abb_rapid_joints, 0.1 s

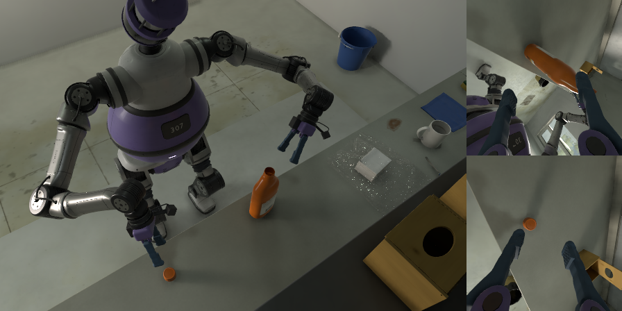R joints 54 43 -37 108 -128 99 -24, 563 -274 163, 47 4 -88, 80 -44 41, 66. L joints 49 56 -32 105 -81 78 97, 509 243 195, 24 -67 -70, 79 -28 54, 100. Torso joints 218. Camera 969 -340 1168, -46 35 -81, 56 83 4
T_ROB_R: MoveAbsJ [54.2,42.6,-37.1,107.7,-128.3,98.9,-23.6], vmax, fine, tool0;
T_ROB_R: g_MoveTo 66.0;
T_ROB_L: MoveAbsJ [49.1,56.1,-31.8,104.7,-80.9,78.3,97.2], vmax, fine, tool0;
T_ROB_L: g_MoveTo 100.0;
Set_torso [218.3];

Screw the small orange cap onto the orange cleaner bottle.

T_ROB_R: MoveAbsJ [57.9,38.1,-42.5,96.3,-126.8,101.5,-31.3], vmax, fine, tool0;
T_ROB_L: MoveAbsJ [48.9,53.9,-34.0,102.2,-81.6,76.6,110.6], vmax, fine, tool0;
